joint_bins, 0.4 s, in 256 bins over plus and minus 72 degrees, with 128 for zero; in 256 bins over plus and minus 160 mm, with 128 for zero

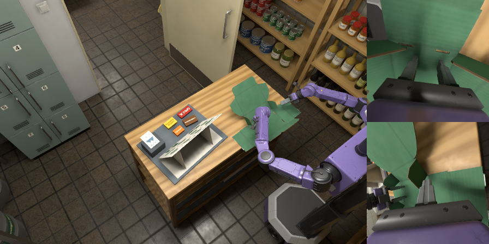R joints 51 48 125 94 60 63 25, 612 -152 935, 42 53 -74, -1 -81 -59, 0. L joints 70 24 102 72 44 101 105, 581 96 876, 0 -10 -99, 100 0 0, 50. Torso joints 779. Base. Camera 44 1091 2583, 44 -30 -85, -58 -81 -2

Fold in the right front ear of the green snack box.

109 168 121 163 140 80 155 1 128 128 128 128 128 128 128 138 127 128 128 128
